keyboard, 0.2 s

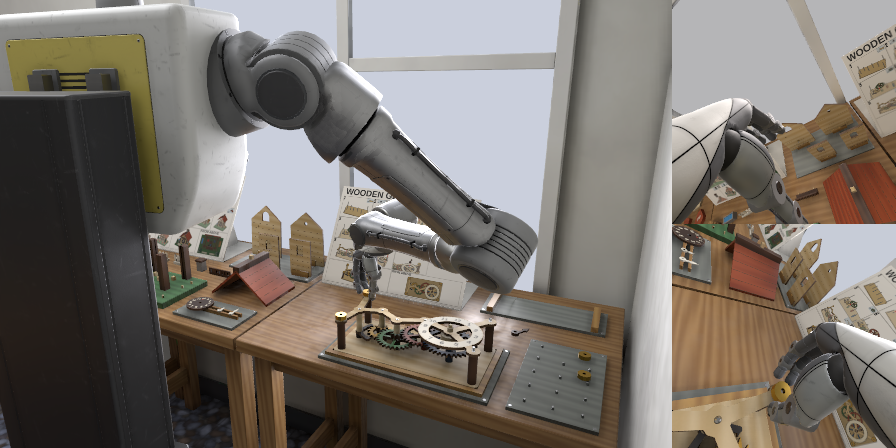R 65 514 1146, 1 100 -1, -39 1 92, 29, tips 15 28 134, 26 73 135, 6 73 135, -11 44 71. L -285 236 1385, 0 100 0, -33 0 -94, 104, tips 9 10 133, 25 -112 135, 7 -113 135, -11 -113 131. Base. Camera 607, -1 29 96, 100 2 0

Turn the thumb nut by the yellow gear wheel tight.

R> d1 f1 q22
